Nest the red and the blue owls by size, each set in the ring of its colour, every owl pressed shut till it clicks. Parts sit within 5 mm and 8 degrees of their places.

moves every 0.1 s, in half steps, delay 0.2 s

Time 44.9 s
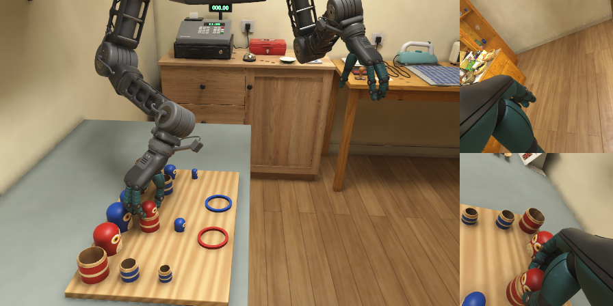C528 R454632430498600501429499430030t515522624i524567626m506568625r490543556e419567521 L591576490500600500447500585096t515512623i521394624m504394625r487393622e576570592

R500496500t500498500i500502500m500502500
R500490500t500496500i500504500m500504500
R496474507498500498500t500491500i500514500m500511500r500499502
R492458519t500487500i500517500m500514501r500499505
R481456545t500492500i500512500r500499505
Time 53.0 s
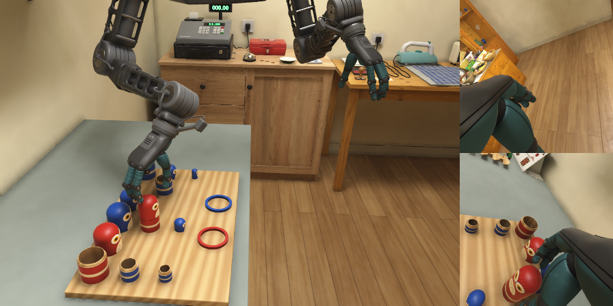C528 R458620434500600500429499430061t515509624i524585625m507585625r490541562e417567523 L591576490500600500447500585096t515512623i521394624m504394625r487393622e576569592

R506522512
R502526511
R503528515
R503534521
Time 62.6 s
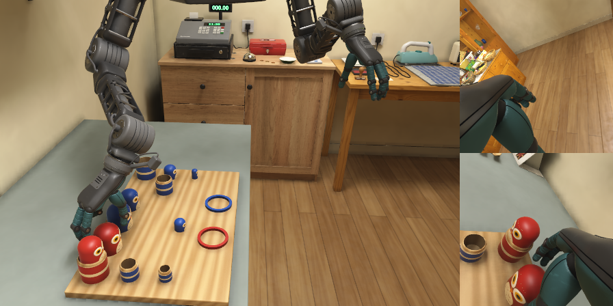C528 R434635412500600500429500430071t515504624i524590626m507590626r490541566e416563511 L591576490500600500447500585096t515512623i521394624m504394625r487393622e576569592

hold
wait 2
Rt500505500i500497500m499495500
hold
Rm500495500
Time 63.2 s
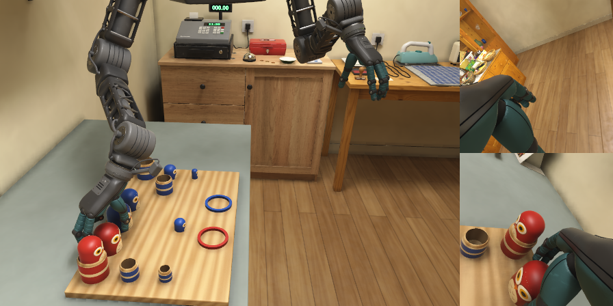C528 R435637412500600500429500430071t515504624i524590626m507590626r490541566e418564511 L591576490500600500447500585096t515512623i521394624m504394625r487393622e576569592

Rt500504500i500497500m500495500
Rt500504500m500495500
Rt500504500i500497500m500495500
Rt500504500i500497500m500494500
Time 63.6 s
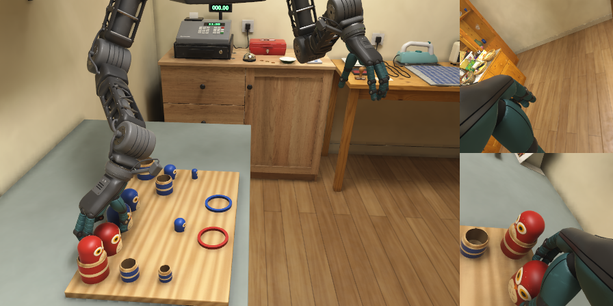C528 R435637412500600500429500430062t515509624i524587626m506585626r490541566e418564511 L591576490500600500447500585096t515512623i521394624m504394625r487393622e576569592

Rt500499500i500496500m500500499
Ri500496500
Ri500496500
Ri500495499
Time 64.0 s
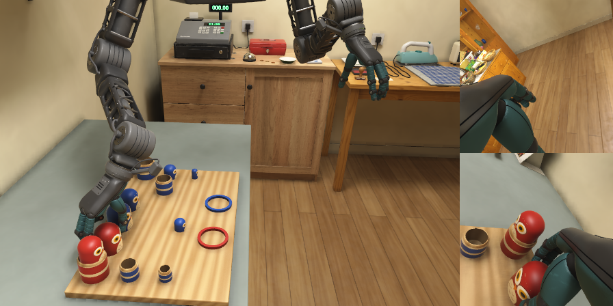C528 R435637412500600500429500430055t515511625i524582626m506580626r490541566e418564511 L591576490500600500447500585096t515512623i521394624m504394625r487393622e576569592

Ri500494500
Rt500506500i500498500m500498500r500500499
Rt500513499i499497499m500496499r500500497
Rt501517498i499495499m500494499
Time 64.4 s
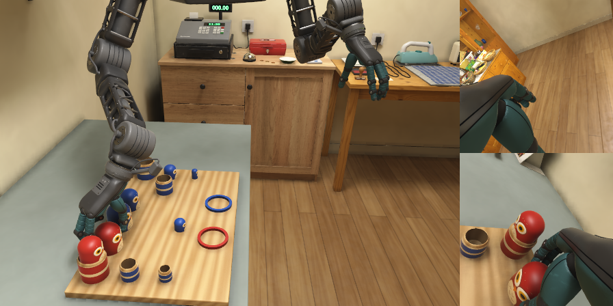C528 R435637412500600500429500430055t515509624i524578626m506581625r490541566e418564511 L591576490500600500447500585096t515512623i521394624m504394625r487393622e576569592

Ri499493499r500500497
R500484500t501515498i499490499m500492499r500500497
R500456500r500500497
R498424498r500500497
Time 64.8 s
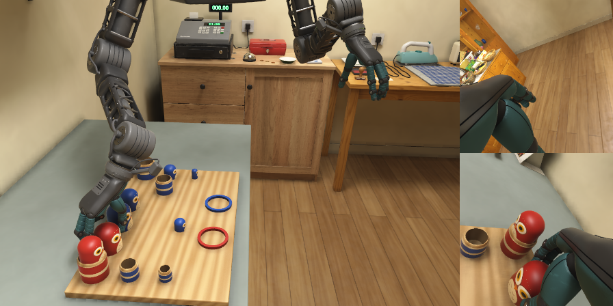C528 R435637412500600500429500430052t515513624i524580625m506580625r490541563e418564511 L591576490500600500447500585096t515512623i521394624m504394625r487393622e576569592

R497400495e467486501
R498396483i499491499m500493499r500501497e473482485
R498404463e487482468
R498430438e508484448
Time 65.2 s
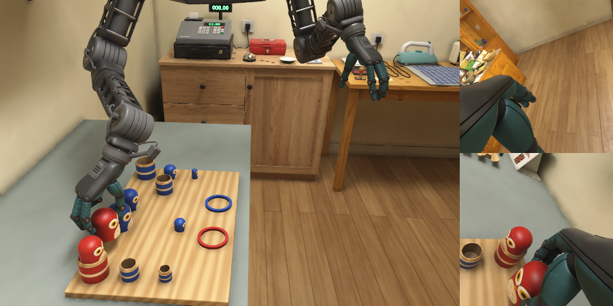C528 R434624412500600500429500430052t515512624i524579625m506579625r490541559e413562512 L591576490500600500447500585096t515512623i521394624m504394625r487393622e576569592

R495460415r499501499e524482430
R495490417
R496510436
R499518467
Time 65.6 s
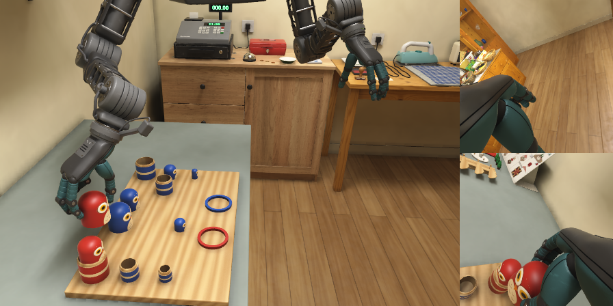C528 R434610401500600500429500430052t515512624i524579625m506579625r490542557e414559502 L591577490500600500447500585096t515512623i521394624m504394625r487393622e576570592

R499514487
hold
hold
hold
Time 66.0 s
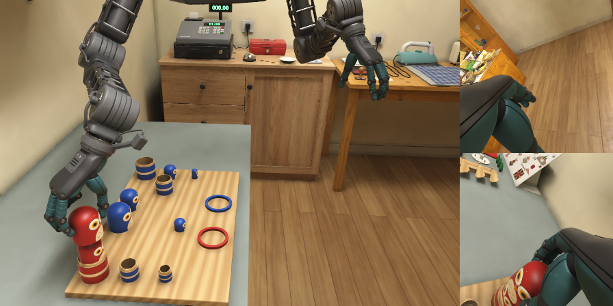C528 R433611392500600501429500430052t515512624i524579625m506579625r489542557e418557495 L591576490500600500447500585096t515512623i521394624m504394625r487393622e576570592

R500504502
R500512502
R500528502
R500540502
R500548502
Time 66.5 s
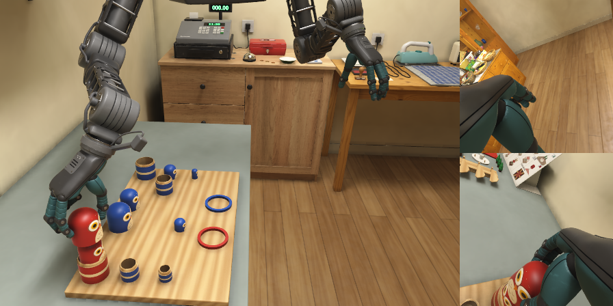C528 R433612392500600500429500430052t515512624i524579625m506579625r489542557e419557495 L591576490500600500447500585096t515512623i521394624m504394625r487393622e576570592

R502548500
R502542500
R500530500
R498516500500500502500
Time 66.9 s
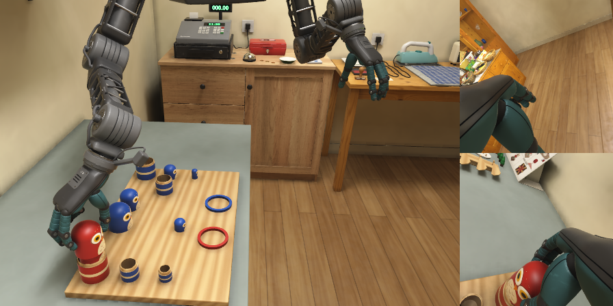C528 R433621392500600500429500430052t515512624i524579625m506579625r489542557e421558496 L591576490500600500447500585096t515512623i521394624m504394625r487393622e576570592

hold
hold
Rt502515498r500501499
hold
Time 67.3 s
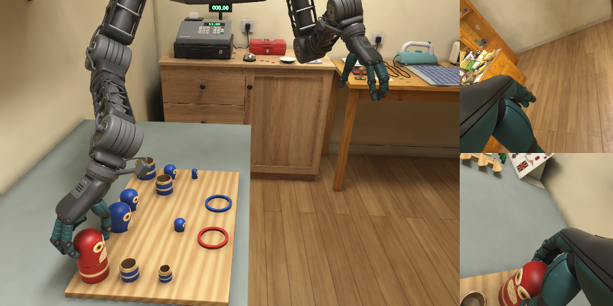C528 R433625392499600500429499430052t515512624i524579625m506579625r489542557e423559495 L591576490500600500447500585096t515512623i521394624m504394625r487393622e576570592

hold
R500500500t501511499i499493499m500495499
R500498500500500498500t500504500i500498500m500498500
R500496500t500499500i500501500m500501500
R500490500t500497500i500503500m500503500
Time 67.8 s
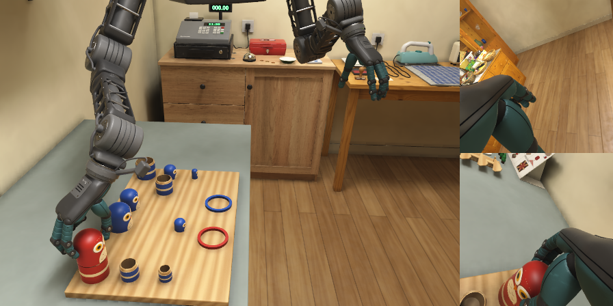C528 R433625392499600500429499430052t516512624i524579625m506579625r489543556e423559495 L591576490500600500447500585096t515512623i521394624m504394625r487393622e576570592

R503472503t500495500i500505500m500505500
R508452508t500491500i500510500m500510500r500498504
R520444521t500494500i500508500m500508500r500499505
R532452530t500498500m500504500r500499505
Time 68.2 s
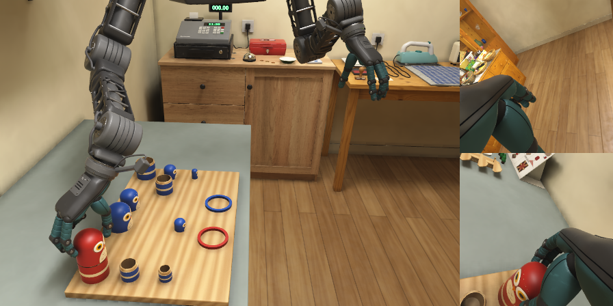C528 R433623392500600500429500430059t515509624i524582625m506582625r489543556e422559496 L591576490500600500447500585096t515512623i521394624m504394625r487393622e576570592

R535474535r501499505
R530494529r501499505e494506515
R518514521r500499504
R509524514
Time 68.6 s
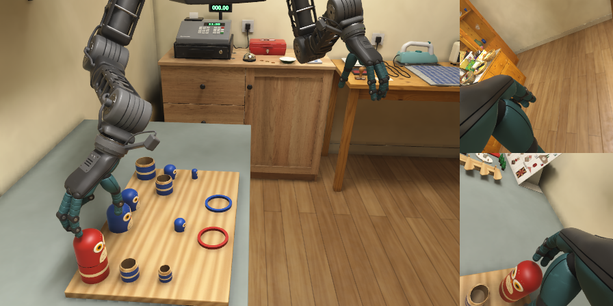C528 R438614397500600500429500430071t515504624i524590626m506590625r490541562e420560499 L591576490500600500447500585096t515512623i521394624m504394625r487393622e576570592

R505530513500500500500
R506534520
R507540524m500500501
R506544526i499499500
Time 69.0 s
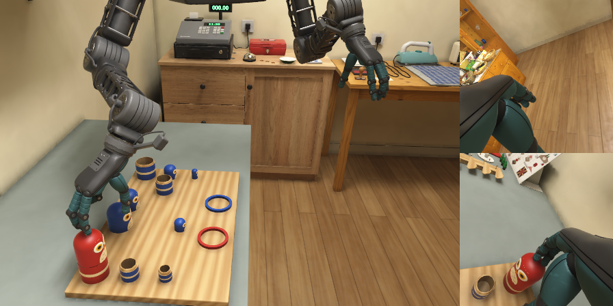C528 R441615400499600499429499430071t515504624i524590625m506590624r490540566e419561501 L590576490500600500447500585096t515512623i521394624m504394625r487393622e576570592

R507544524i499497500m500498502
R505540522
R501526513i499495501m500496503
R499510504i499494501m500496504
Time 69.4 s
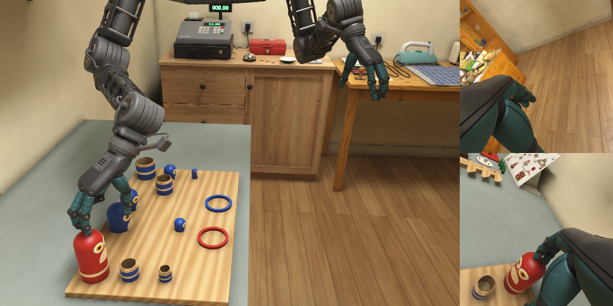C528 R441617401497600495429495430074t515504624i524593625m506593623r490540566e419562503 L590576490500600500447500585096t515512623i521394624m504394625r487393622e576569592

R497496497i499494501m500495504
R495486493
R487484485i500501500
R479488477
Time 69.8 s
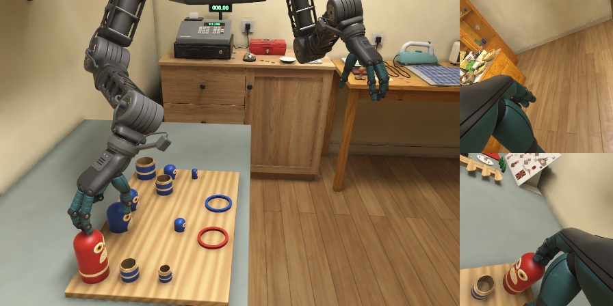C528 R441616400498600498429497430070t515504624i523588626m506590626r490540566e419561502 L590577490500600500447500585096t515512623i521394624m504394625r487393622e576570592

R470506471i501502499m500502498
R470526469
R475542474i500501500
R482548481
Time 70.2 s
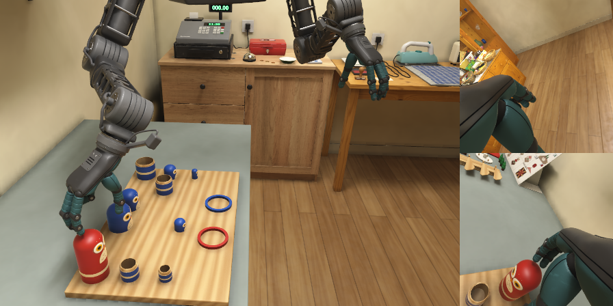C528 R437614396500600500429500430069t515504624i523589625m506588627r490540566e419560499 L591576490500600500447500585096t515512623i521394624m504394625r487393622e576570592

R490544491
R495536497
R500520498
hold
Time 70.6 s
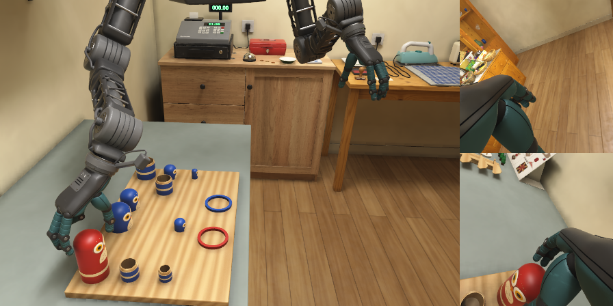C528 R433622392500600501429500430071t515504624i524590625m506590625r490540566e422559496 L591576490500600500447500585096t515512623i521394624m504394625r487393622e576570592

hold
hold
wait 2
Rt500506500i500495500m500495500
hold
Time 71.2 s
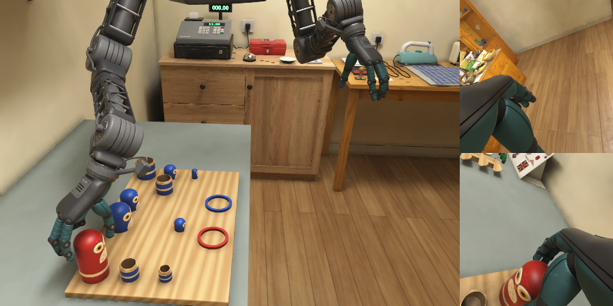C528 R433625392500600500429500430071t515504624i524590625m506590625r490540566e423559495 L591576490500600500447500585096t515512623i521394624m504394625r487393622e576570592

Rt500505500i500495500m500495500
Rt500505500i500495500m500495500
Rt499505500i500495500m500495500
Ri500495500m500495500
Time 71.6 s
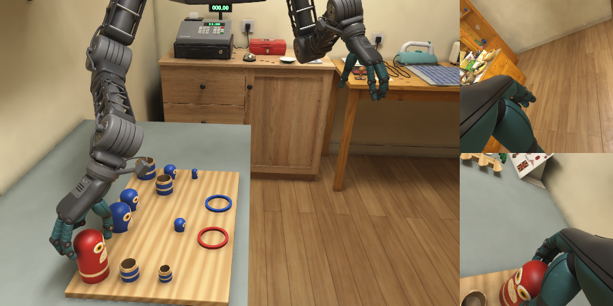C528 R433625392500600500429500430060t516510624i523584625m506584625r490540566e423559495 L591576490500600500447500585096t515512623i521394624m504394625r487393622e576570592

Rt500499500i501500500m500499500
Rt501506500i500498500m500498499
Rt501512499i499496500m500496499r500500497
Rt501516498i499493499m500493498
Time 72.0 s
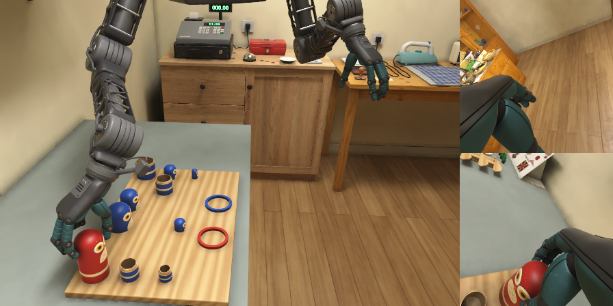C528 R433625392500600500429500430055t515511624i524581626m506581626r490540566e423559495 L591576490500600500447500585096t515512623i521394624m504394625r487393622e576570592

R500496500t501514498r500500497
R500470500t501514498i499491499m500491498r500500497
R502440500m500492499e477492503
R517422506r500501497e477492503
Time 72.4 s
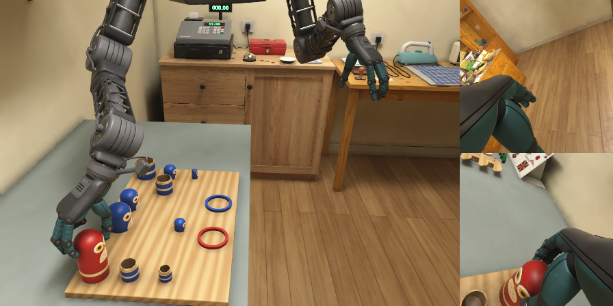C528 R433625392500600500429500430052t516514624i524581625m506580625r490540562e423559496 L591576490500600500447500585096t515512623i521394624m504394625r487393622e576570592

R537426517t500515498i500492499r500501497
R570452533
R594480544r500501497
R608504549
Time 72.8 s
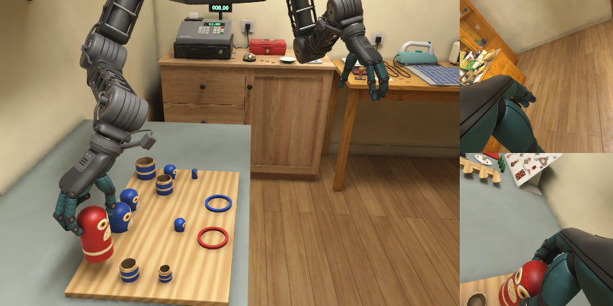C528 R438611395500600500429500430052t515513624i524580625m506580625r490541559e419558496 L591576490500600500447500585096t515512623i521394624m504394625r487393622e576570592

R608514549
R606522549
R606524549e551516512
R608526549
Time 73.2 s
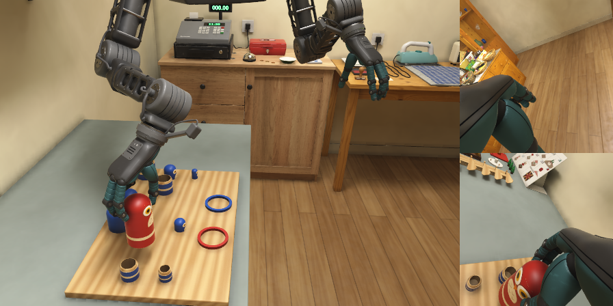C528 R459611404500600500429500430052t515513624i524580625m506580625r490542556e427563500 L591576490500600500447500585096t515512623i521394624m504394625r487393622e576570592

R606524549
R604524548
R594524544
R572524533t502515498r500501500
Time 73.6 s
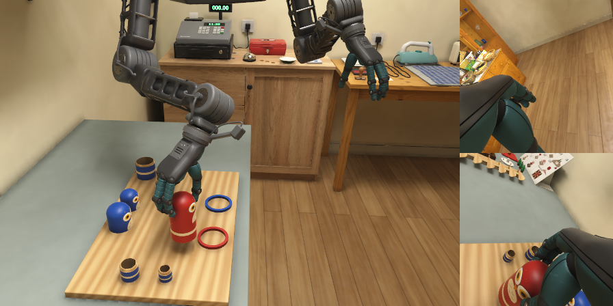C528 R480617414500600500429500430052t515513624i524580625m506580625r490542556e438566502 L591576490500600500447500585096t515512623i521394624m504394625r487393622e576569592

R546524523
R522516511
hold
hold
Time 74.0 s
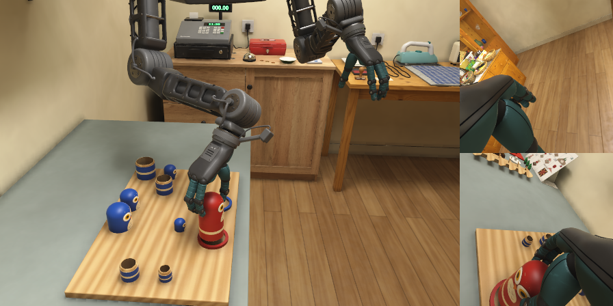C528 R493622421500600500428500430052t516513624i524580625m506580625r490543556e447567505 L591576490500600500447500585096t515512623i521394624m504394625r487393622e576569592

hold
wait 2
R498502500
R496506501
R496512501500500502500
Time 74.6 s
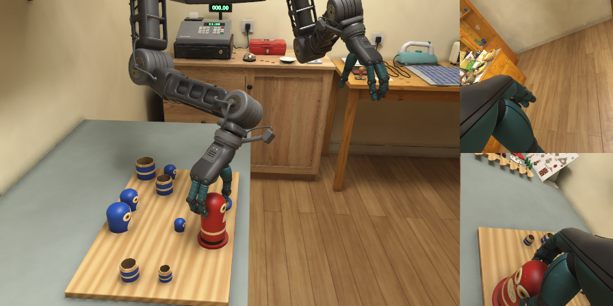C528 R494622421500600500429500430052t516513624i524580625m506580625r490543556e448567505 L591576490500600500447500585096t515512623i521394624m504394625r487393622e576569592

R498518502
R502516500
R502510498
R500504498
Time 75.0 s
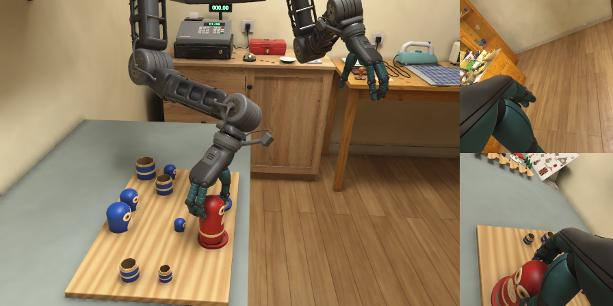C528 R493624421499600500429499430052t516513624i524580625m506580625r490543556e448567505 L591576490500600500447500585096t515512623i521394624m504394625r487393622e576569592

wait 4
Rt500508500i499496500m500496500
R498498500t499500500i500499500m500499500
R498496500t500498500i500502500m500502500
R500490500t500496500i500504500m500504500
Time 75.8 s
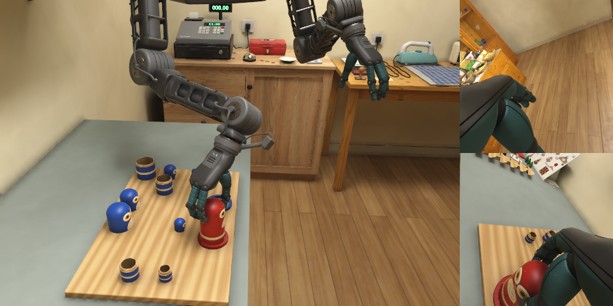C528 R493625421499600500429499430052t516513624i524580625m506580625r490543556e449567505 L591576490500600500447500585096t515512623i521394624m504394625r487393622e576569592

R500470500t500492500i500510500m500510500r500499502e489498493
R499450506500500498500i500508500r500498506
R492444525m500505500r500497507
R488452551t500499500r500498506
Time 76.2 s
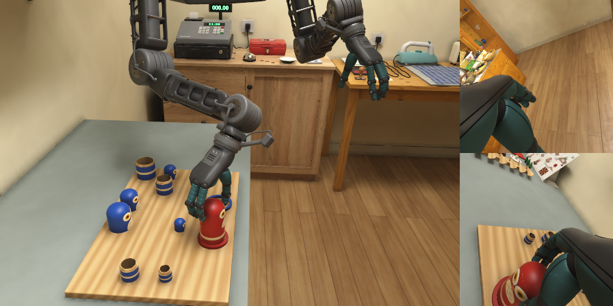C528 R493623421499600500429499430062t516508624i524585625m506585626r490543557e448567505 L591576490500600500447500585096t515512623i521394624m504394625r487393622e576569592

R482476578r500499504
R477498593
R474520603
R474528603e449508570
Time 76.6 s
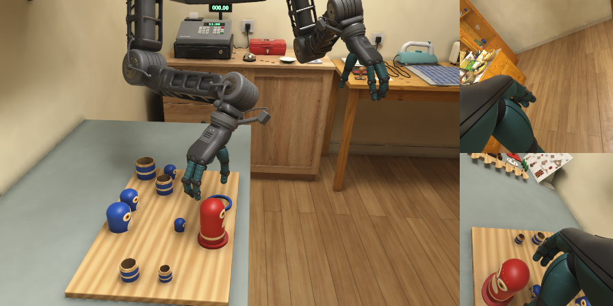C528 R491614429500600500429500430071t516504624i524590625m506590626r490540564e442569510 L591576490500600500447500585096t515512623i521394624m504394625r487393622e576569592

R477532601r500500501e450502566
R475534599
R475534601
R477534601
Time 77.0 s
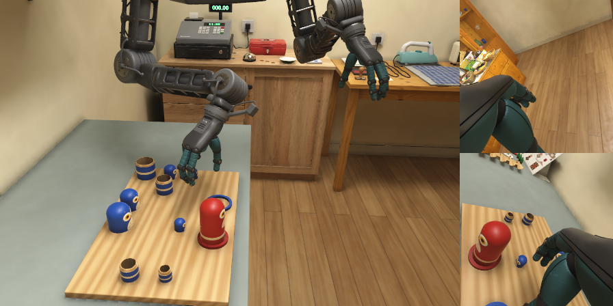C528 R486618450500600500429500430071t516504624i524590625m506590626r490540566e432571524 L591576490500600500447500585096t515512623i521394624m504394625r487393622e576569592

R477534599
R477534599e460486559
R476534597e461482553
R478532587e466482548
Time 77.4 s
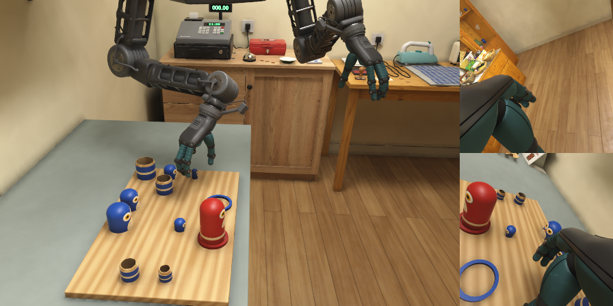C528 R482625470500600500429500430071t516504624i524590625m506590626r490540566e423569539 L591576490500600500447500585096t515512623i521394624m504394625r487393622e576569592

R485532564
R491530539
R496520516
R499508504
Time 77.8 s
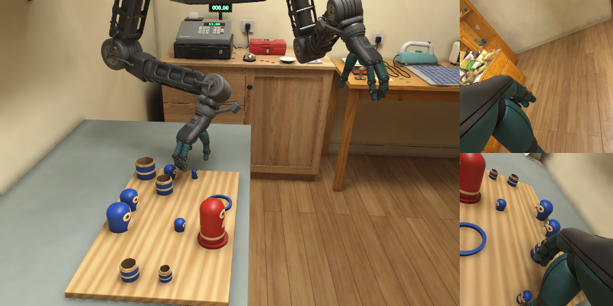C528 R477632487500600500429500430071t515504624i524590625m506590626r490540566e416566548 L591577490500600500447500585096t515512623i521394624m504394625r487393622e576570592

hold
hold
R500502500t500512500i500488500m500488500
R500506500
R500510500t499511500i500488500m500488500
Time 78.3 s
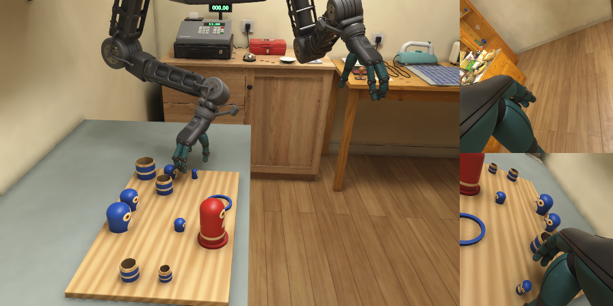C528 R477634489500600500429500430071t515504624i524590625m506590626r490540566e416566550 L591576490500600500447500585096t515512623i521394624m504394625r487393622e576570592

R500510500t499510500i500489500m500489500
R500512500t500509500i500495500m500494500
R500512500t500502500i500495500m500495500
R502510500t500499500i500499500
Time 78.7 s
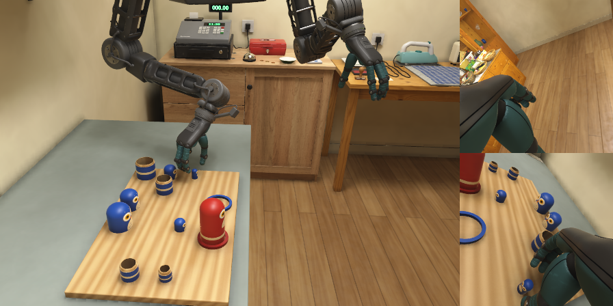C528 R477636489500600500429500430042t515518625i524574626m506575626r490540566e417566550 L591576490500600500447500585096t515512623i521394624m504394625r487393622e576570592

R502508500t500503499i499496500m500496499r500500499
R500508500t500503500i500499500m500500499r500501500
R500508500t500505499i500497499m500498499r500500499
R500508500t500501500i500501500m500501500r500500501
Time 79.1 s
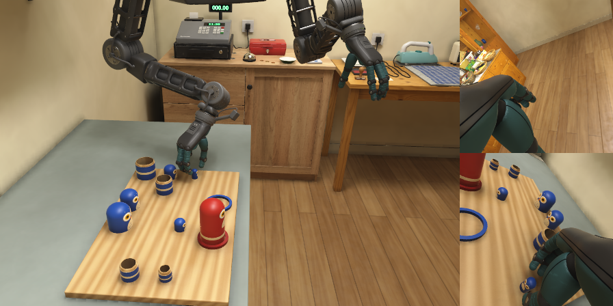C528 R477638489500600500429500430033t515521624i524570625m506569626r490540566e417566550 L591576490500600500447500585096t515512623i521394624m504394625r487393622e576570592

R500506500
R500506500
hold
Rt500499500
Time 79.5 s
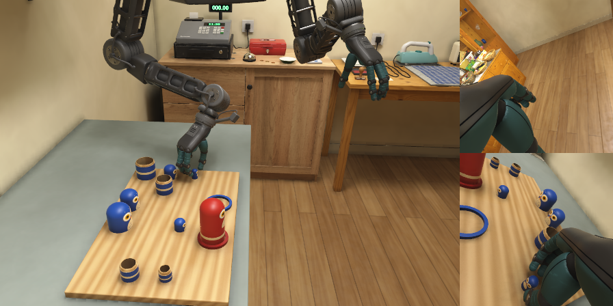C528 R477640489500600500429500430029t515525624i524569625m506569625r490540566e418566550 L591576490500600500447500585096t515512623i521394624m504394625r487393622e576570592

Rr500500499
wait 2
Rt500504500i500495500m500496500
hold
Rt500504500i500494500m500495500
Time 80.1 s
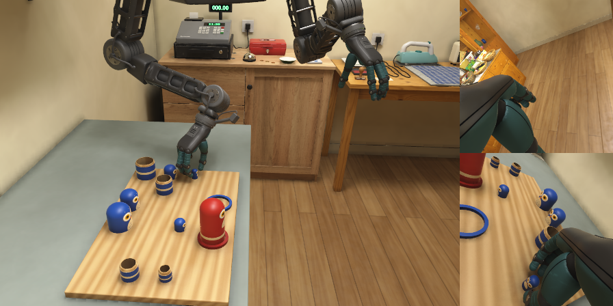C528 R477640489500600500429500430031t515524624i524570625m506569625r490540566e418566549 L591576490500600500447500585096t515512623i521394624m504394625r487393622e576570592

Rt500504500i500495500m500496500
Ri500494500m500496500
Rt500504500i500494500m500495500
Rt500504500i500494500m500495500
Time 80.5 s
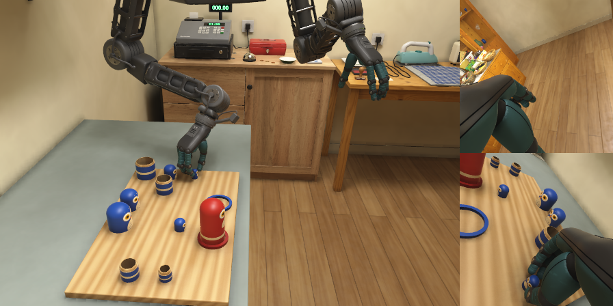C528 R477640489500600500429500430018t515529624i524562626m506563625r490540566e418566549 L591576490500600500447500585096t515512623i521394624m504394625r487393622e576570592

Rt500504500i500494500m500495500
Rt500499500i500499499m500498500
Rt501506498i499497498m500498499
R500502500t501512497i499495498m500497498r500500497
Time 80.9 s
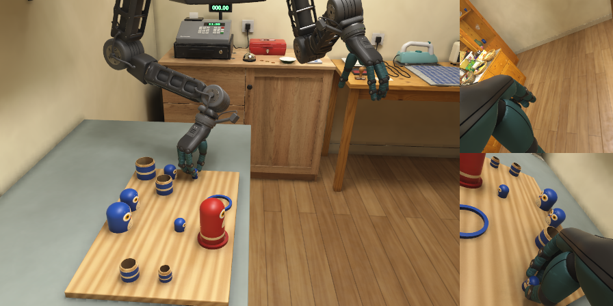C528 R477640489500600500429500430012t515531625i524557626m506558626r490540566e418566549 L591576490500600500447500585096t515512623i521394624m504394625r487393622e576570592

Rt502516495i498493498m499495497
R500490492r500500497
R499470477t501514496i498491497m500493497r500500497
R496458448e498504471
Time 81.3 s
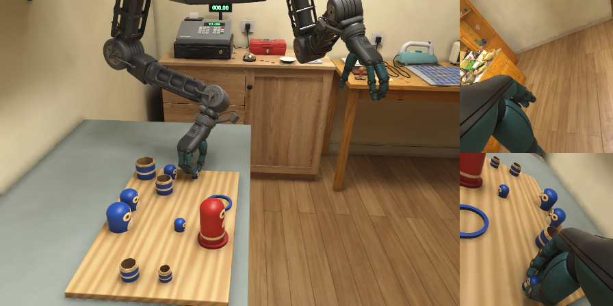C528 R477640489500600500429500430010t515533624i524557626m506558625r490540563e418566549 L591576490500600500447500585096t515512623i521394624m504394625r487393622e576570592

R495464415r500501497e505508452
R492476391e512512437
R494486384r500501497e519512435
R492490381e522510431
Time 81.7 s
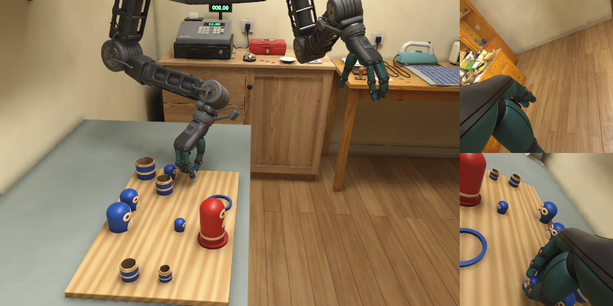C528 R476633477500600500429500430009t515533624i524556626m507558625r490541559e418567545 L590576490500600500447500585096t515512623i521394624m504394625r487393622e576570592

R492490381e524506430
R492490381r500501498
R492490383
R492492383
